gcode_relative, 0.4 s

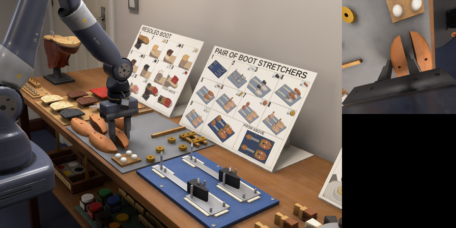R 410 -21 20, 0 0 -100, -100 6 0, 39. Base. Camera -248 -1079 577, 59 72 -36, 78 -63 2

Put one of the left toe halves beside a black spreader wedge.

G91 G1 X6.5 Y-59.9 Z27.8 A0.0 B0.0 C0.0 S0.0
